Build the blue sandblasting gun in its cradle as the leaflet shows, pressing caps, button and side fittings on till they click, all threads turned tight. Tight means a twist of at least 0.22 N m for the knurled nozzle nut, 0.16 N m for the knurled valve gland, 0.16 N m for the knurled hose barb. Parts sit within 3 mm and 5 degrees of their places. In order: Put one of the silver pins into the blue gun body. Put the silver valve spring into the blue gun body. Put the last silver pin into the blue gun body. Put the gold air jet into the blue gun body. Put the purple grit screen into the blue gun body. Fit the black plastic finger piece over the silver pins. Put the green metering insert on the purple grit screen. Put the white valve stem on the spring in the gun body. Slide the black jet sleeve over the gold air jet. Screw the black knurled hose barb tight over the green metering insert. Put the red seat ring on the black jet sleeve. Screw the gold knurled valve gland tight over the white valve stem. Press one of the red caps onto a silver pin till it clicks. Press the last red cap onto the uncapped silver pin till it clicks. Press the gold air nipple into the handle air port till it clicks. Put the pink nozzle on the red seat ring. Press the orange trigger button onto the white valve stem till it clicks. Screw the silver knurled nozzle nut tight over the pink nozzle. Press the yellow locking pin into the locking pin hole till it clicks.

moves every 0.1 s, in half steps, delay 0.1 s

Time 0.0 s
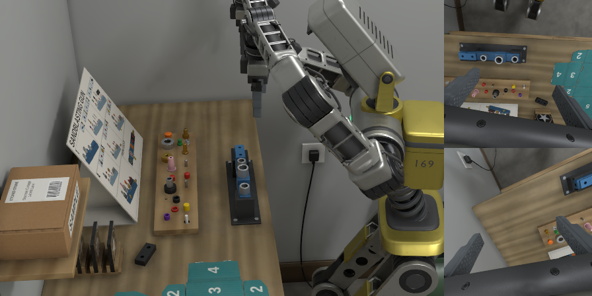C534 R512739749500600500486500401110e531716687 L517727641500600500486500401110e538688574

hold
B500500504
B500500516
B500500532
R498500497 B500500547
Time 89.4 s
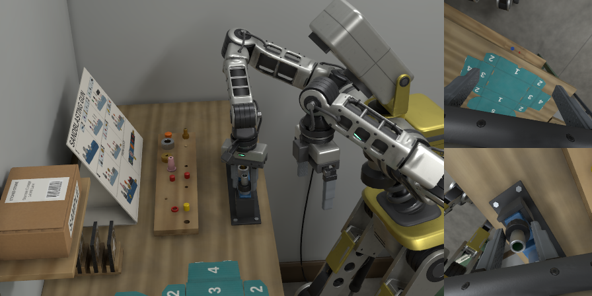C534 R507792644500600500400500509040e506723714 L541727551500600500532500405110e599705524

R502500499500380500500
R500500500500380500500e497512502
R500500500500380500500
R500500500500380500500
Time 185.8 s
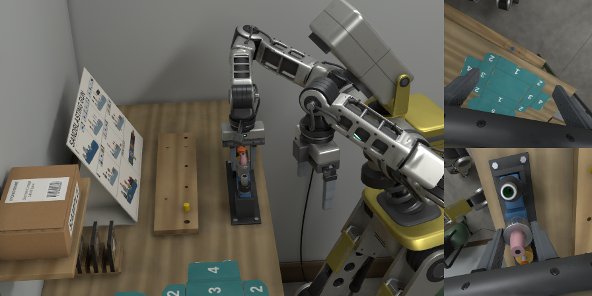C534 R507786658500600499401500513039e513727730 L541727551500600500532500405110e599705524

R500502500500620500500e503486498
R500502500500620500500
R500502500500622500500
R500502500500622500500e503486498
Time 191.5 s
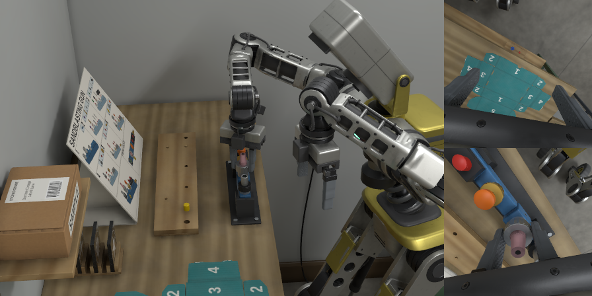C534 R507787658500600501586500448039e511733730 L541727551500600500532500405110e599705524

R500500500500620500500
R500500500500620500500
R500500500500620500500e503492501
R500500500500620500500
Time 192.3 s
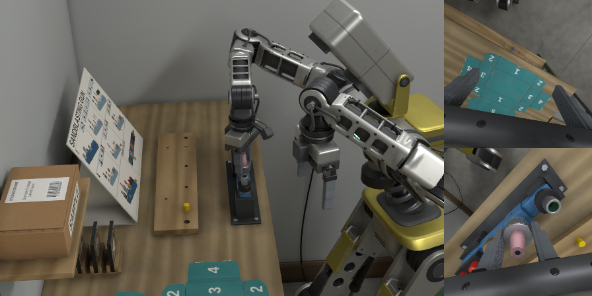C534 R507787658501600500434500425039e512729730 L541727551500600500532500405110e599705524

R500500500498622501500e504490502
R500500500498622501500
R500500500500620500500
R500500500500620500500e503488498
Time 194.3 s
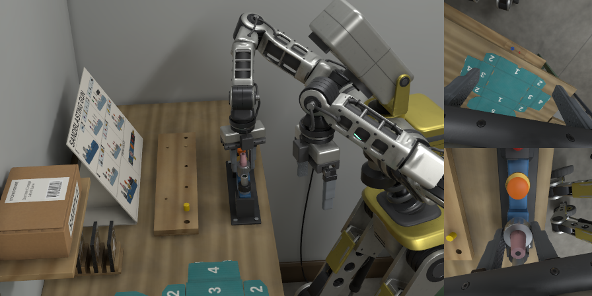C534 R507787658500600501596500527039e515718728 L541727551500600500532500405110e599705524

R500500500500500500506
hold
hold
R500500500500492500500
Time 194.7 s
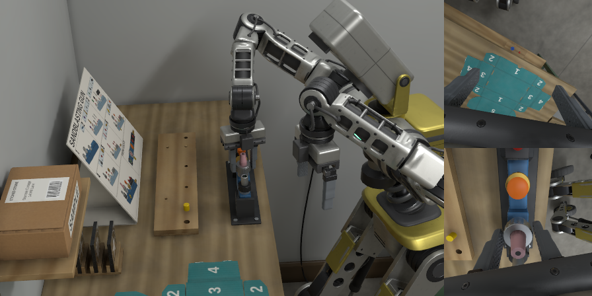C534 R507787658500600501596500527045e515718728 L541727551500600500532500405110e599705524

R500500500500452500500
R500500500500408500500
R500502500500384500500
R500502500501380502500e497512502
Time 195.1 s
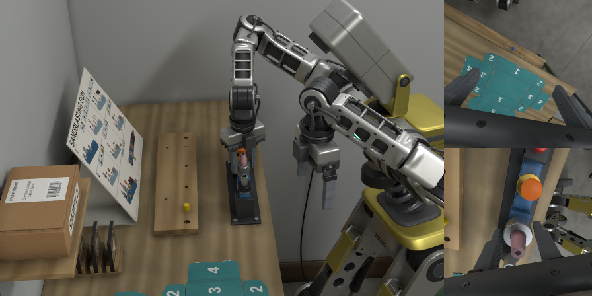C534 R507787658500600500575500566045e514721729 L541727551500600500532500405110e599705524

R500500500501380502500
R500498500500378500500
R500500500500378500500e499512506
R500500500500380500500
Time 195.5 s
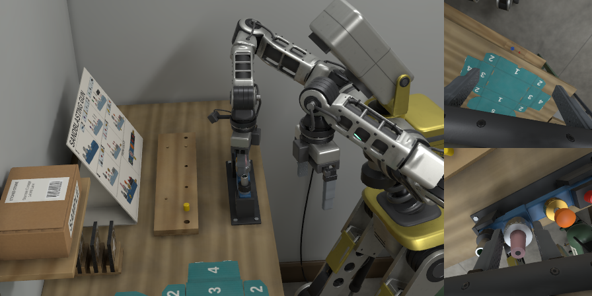C534 R507787658499600500497500600045e513723730 L541727551500600500532500405110e599705524

R500500500500380500500
R500500500500380500500e499510506
R500500500500380500500
R500500500500380500500
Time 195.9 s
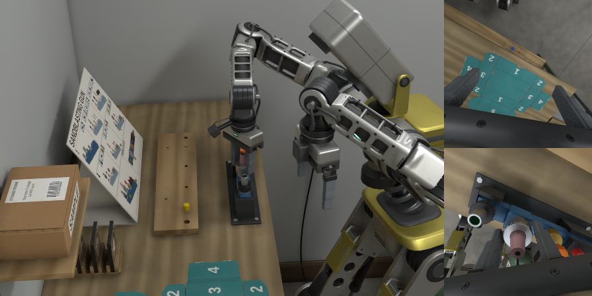C534 R507787658499600499421500562045e513725730 L541727551500600500532500405110e599705524

R500502500500380500500
R500500500500380500500e498508501
R500500500500380500500
R500500500500380500500
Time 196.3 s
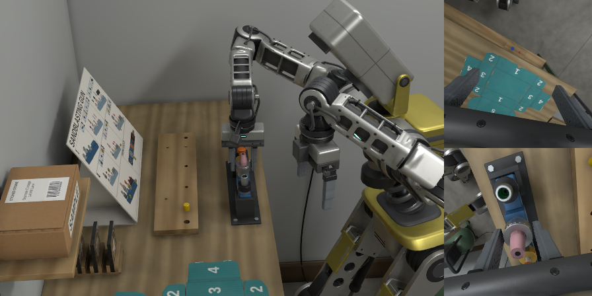C534 R507787658500600499401500490045e513728731 L541727551500600500532500405110e599705524

R500500500500380500500e497508499
R500500500500380500500
R500500500500380500500
R500500500500380500500e496506498
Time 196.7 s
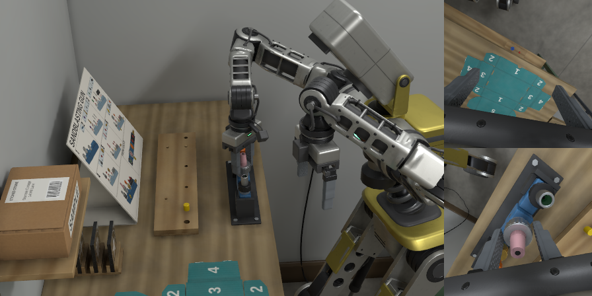C534 R507787658501600499444500417045e512729730 L541727551500600500532500405110e599705524

R500500500500380500500
R500500500500378500500
R500500500500378500500e498506501
R500500500500380500500
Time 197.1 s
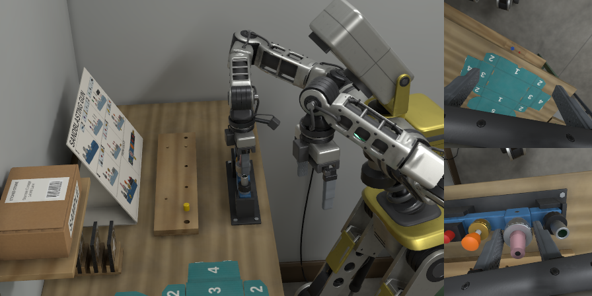C534 R507787658501600500539500408045e511732730 L541727551500600500532500405110e599705524

R500500500500380500500
R500500500500388500500
R500500500500428500500e500500500
hold
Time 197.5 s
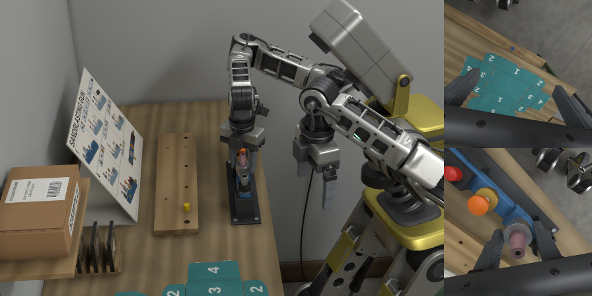C534 R507787658501600501591500459045e510733730 L541727551500600500532500405110e599705524

R500500500
R500500500500500500500
hold
R500500500500500500482
hold
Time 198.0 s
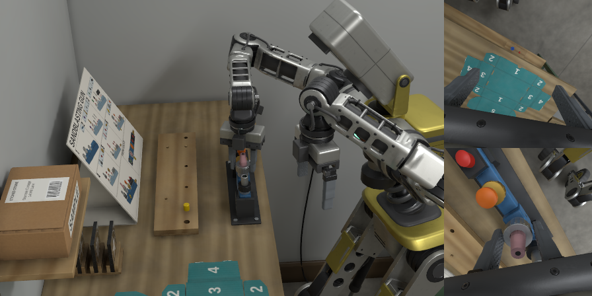C534 R507787658500600501595500470045e511733730 L541727551500600500532500405110e599705524

hold
hold
R500500500500508500500
R500500500500550500500
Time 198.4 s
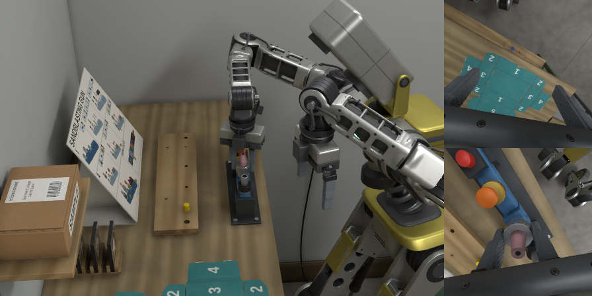C534 R507787658501600501595500470039e511733730 L541727551500600500532500405110e599705524

R500500500500594500500
R500500500500616500500e503490501
R500500500500620500500
R500500500500620500500
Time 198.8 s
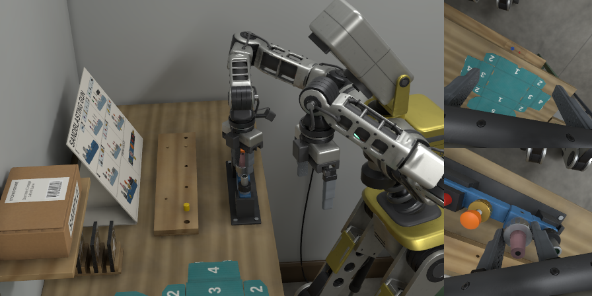C534 R507787658501600500547500412039e511731730 L541727551500600500532500405110e599705524

R500500500500620500500
R500500500500620500500e504488502
R500500500500620500500
R500500500500620500500
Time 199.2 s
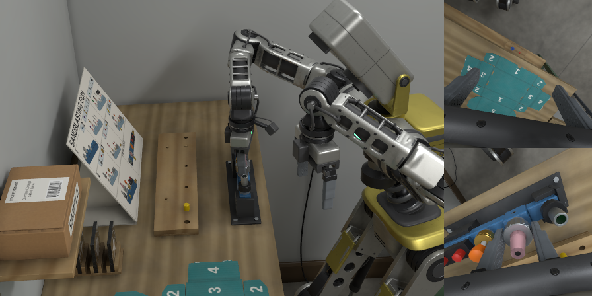C534 R507787658501600499462500407039e512730730 L541727551500600500532500405110e599705524

R500500500500620500500e504490502
R500500500500620500500
R500502500500620500500
R500502500500622500500e504488500
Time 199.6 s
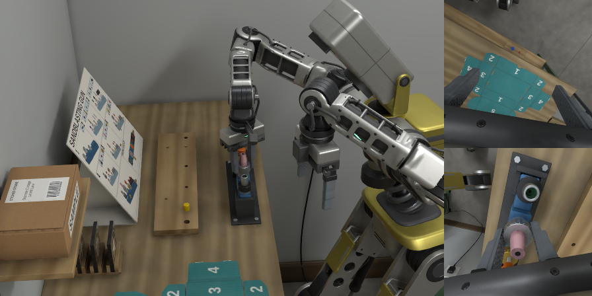C534 R507787658500600499405500470039e512728730 L541727551500600500532500405110e599705524

R500502500500622500500
R500502500500620500500
R500502500500620500500e502488499
R500502500500620500500
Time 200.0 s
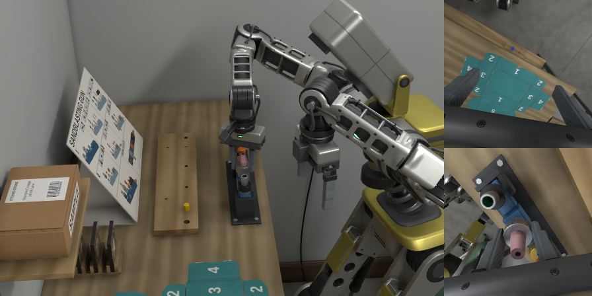C534 R507787658499600499416500554039e513726730 L541727551500600500532500405110e599705524

R500502500500620500500
R500502500500620500500e502486496
R500502500500620500500
R500502500500620500500
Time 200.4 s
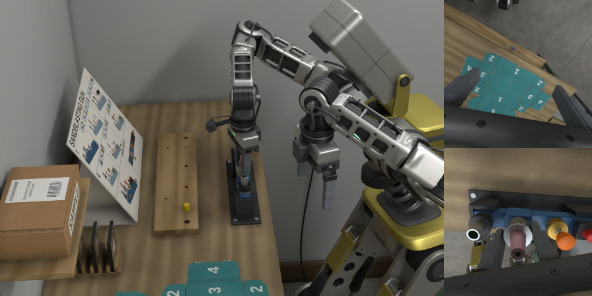C534 R507787658499600500477500597039e513724730 L541727551500600500532500405110e599705524

R500502500500622500500e502488496
R500502500500622500500
R500502500500620500500
R500502500500620500500e504484495
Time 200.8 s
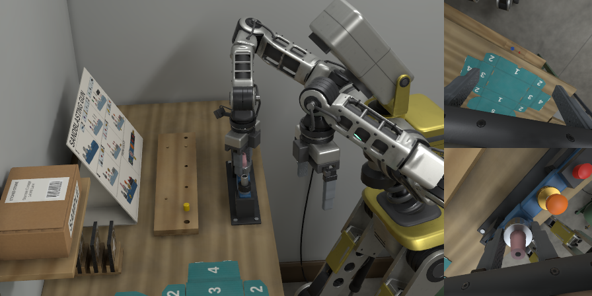C534 R507787658499600501569500573039e514721729 L541727551500600500532500405110e599705524

R500502500500612500500
R500502500500572500500
R500502500500528500500
hold
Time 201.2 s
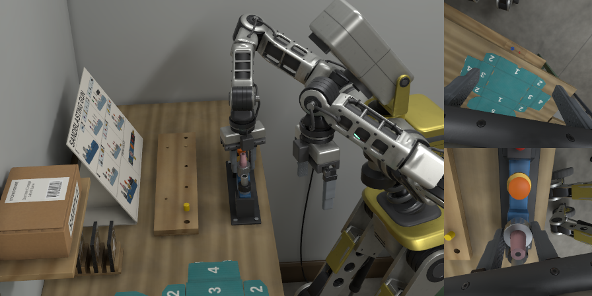C534 R507787658500600501596500527039e514719728 L541727551500600500532500405110e599705524

hold
R500502500500500500510
R500502500500500500506
R500500500500492500500
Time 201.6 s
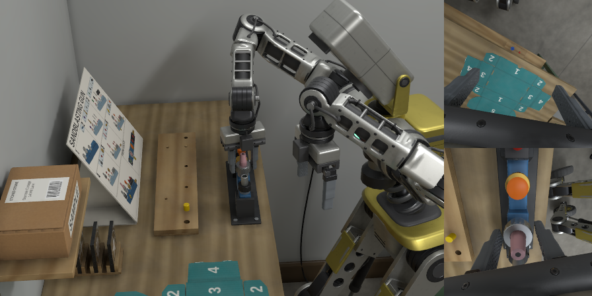C534 R507788658500600501596500526049e514719728 L541727551500600500532500405110e599705524

R500498500500454500500
R500500500500414500500e498506504
R500500500500394500500
R500500500500390500500
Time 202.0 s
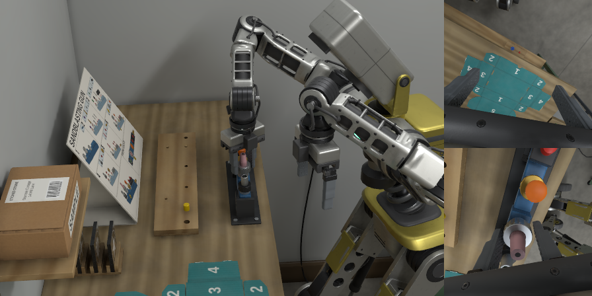C534 R507787658500600501577500563045e514720728 L541727551500600500532500405110e599705524

R500500500500390500500
R500500500500390500500e499508503
R500500500500390500500
R500500500500390500500
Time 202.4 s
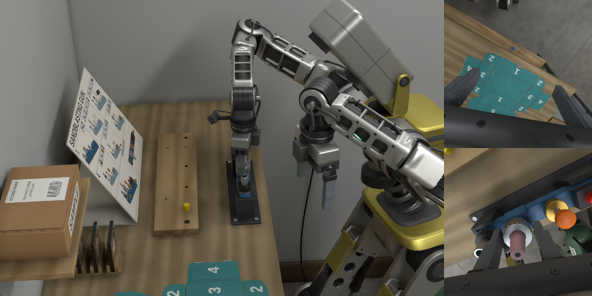C534 R507788658499600500508500600045e513722729 L541727551500600500532500405110e599705524

R500500500500390500500
R500500500500390500500e499510506
R500500500500390500500
R500500500500390500500
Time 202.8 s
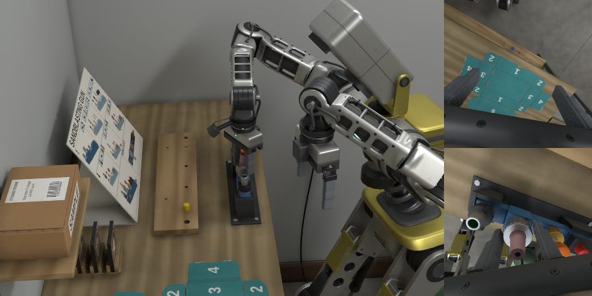C534 R507787658499600500427500568045e513725730 L541727551500600500532500405110e599705524

R500500500500390500500e499508503
R500500500500398500500
R500500500500436500500
R500500500500476500500
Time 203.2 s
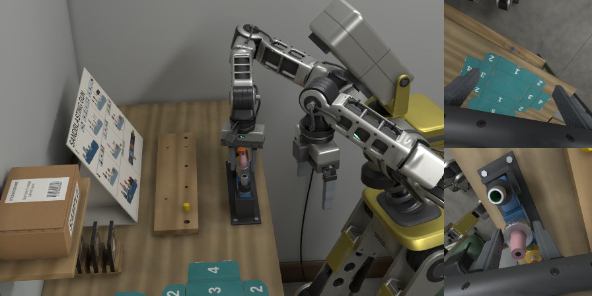C534 R507787658500600499400500508045e513727730 L541727551500600500532500405110e599705524

hold
hold
R500500500500500500482
hold
hold
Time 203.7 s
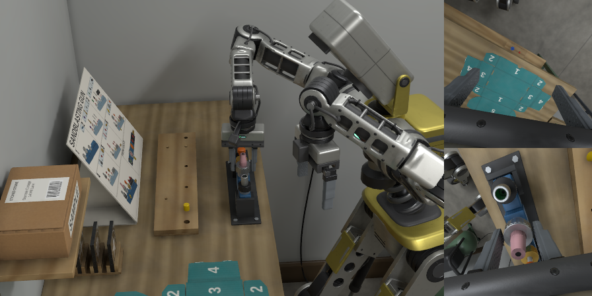C534 R507787658500600499400500506039e513727730 L541727551500600500532500405110e599705524

hold
R500500500500508500500
R500500500500542500500
R500500500500578500500e502490499
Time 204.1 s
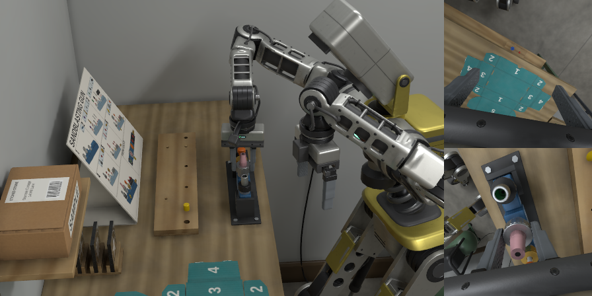C534 R507787658500600499401500511039e513727730 L541727551500600500532500405110e599705524

R500500500500598500500
R500500500500602500500
R500500500500602500500e502488496
R500500500500602500500
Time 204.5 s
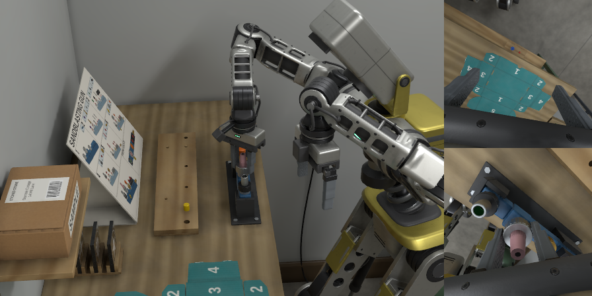C534 R507787658499600500431500573039e513725730 L541727551500600500532500405110e599705524

R500500500500604500500
R500502500500604500500
R500502500500602500500e503486498
R500502500500602500500
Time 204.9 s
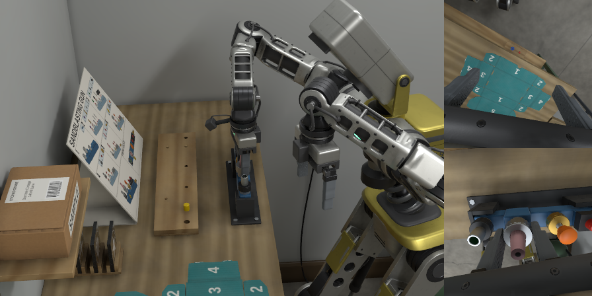C534 R507787658499600500499500600039e513723729 L541727551500600500532500405110e599705524

R500502500500604500500
R500502500500600500500
R500502500500584500500e503488498
R501500502500562500500
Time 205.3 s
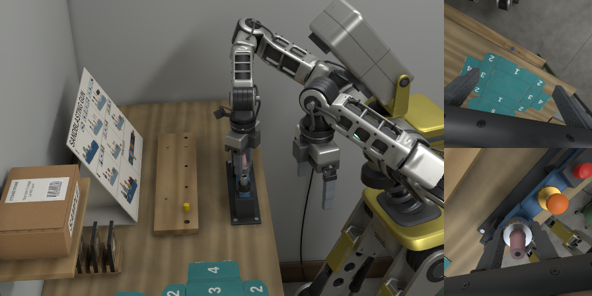C534 R507788658499600501564500577039e514721728 L541727551500600500532500405110e599705524

R499500503500534500500
hold
hold
R499500503501504502510
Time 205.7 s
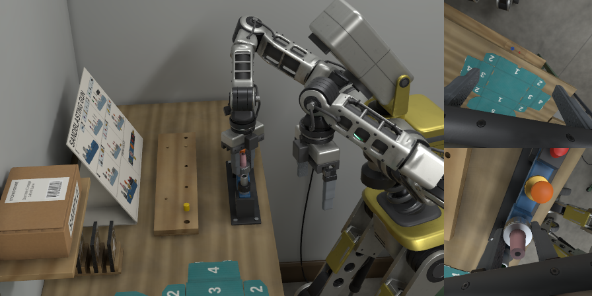C534 R507788658500600500578500563039e514720728 L541727551500600500532500405110e599705524

R499500503501504502507
R501498502500504500500
R500490500
R500476500
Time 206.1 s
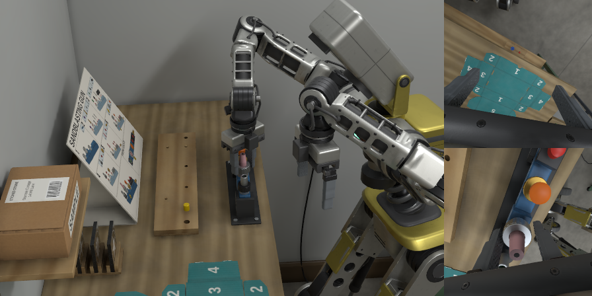C534 R507787658499600501579500561046e514720729 L541727551500600500532500405110e599705524

R500452500
R500434500500498500500
R496422498498494501500
R493424497496488500478
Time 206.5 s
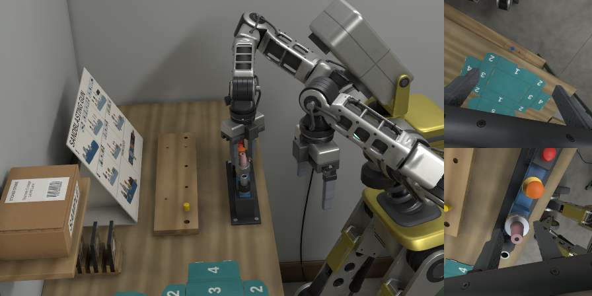C534 R507776658499600500578500562046e517716730 L541727551500600500532500405110e599705524

R486446492488470500500
R475476487481450500500e505514518
R466508484474432500500e499534524
R460530483468422502500e496550527
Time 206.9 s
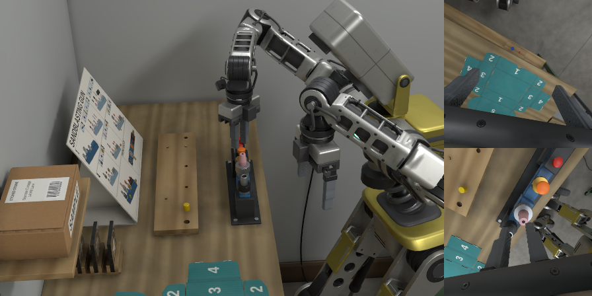C534 R503767656500599490559508580024e518718733 L541727551500600500532500405110e599705524

R459542481465418508500e496558527
R458542479464416514500e498552523
R459540481461418517500
R459538481459420521500
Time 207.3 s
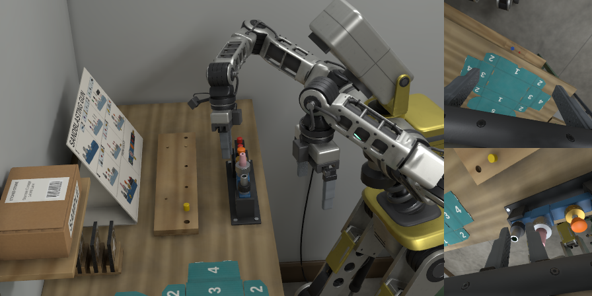C534 R494775652508594467503533594024e517730737 L541727551500600500532500405110e599705524

R458538482459422529500
R459538481458424534500
R459538481455426538500
R458538482453430542500
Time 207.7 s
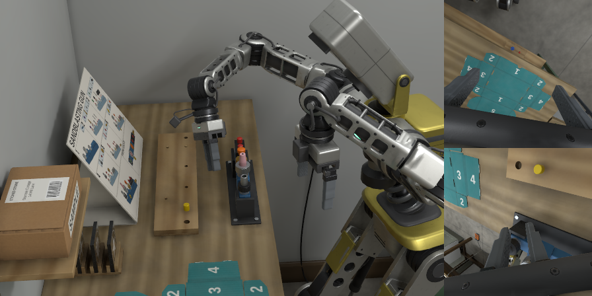C534 R486783648515583446447553566024e516740739 L541727551500600500532500405110e599705524

R458538482452434547500
R458538482450436551500
R458538482449440554500
R459536484450444556500
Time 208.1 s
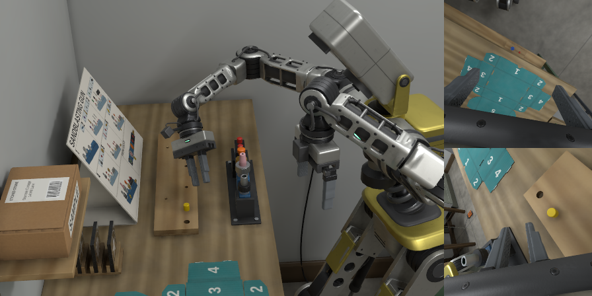C534 R477791644520565427411543513024e514752736 L541727551500600500532500405110e599705524

R465532486455454552500e488548474
R471526488461462546500e486538471
R479518492472474534500e489530476
R487512494482484521500
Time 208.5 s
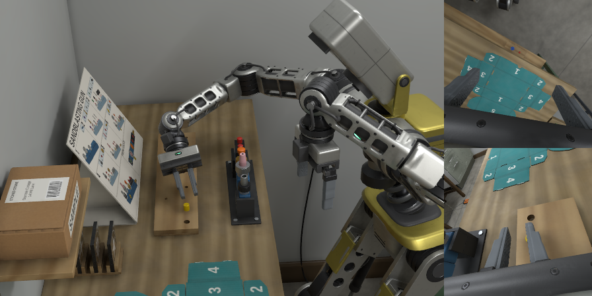C534 R469798641526548416404508475024e511761731 L541727551500600500532500405110e599705524

R496504498492492510500
hold
R500500500
hold
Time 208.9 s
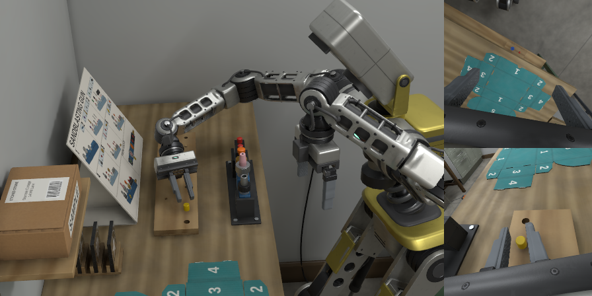C534 R468799641527545415405500470024e511762729 L541727551500600500532500405110e599705524

R500502500
R502510499
R502520499
R500524500
R500524500
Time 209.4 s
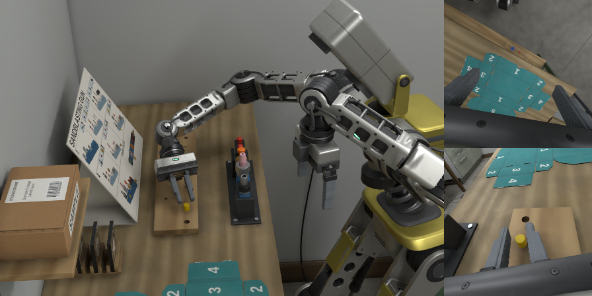C534 R469801641527545415405500470024e511763729 L541727551500600500532500405110e599705524

R500520500
R500512500
R500504500
R500502500500500500483
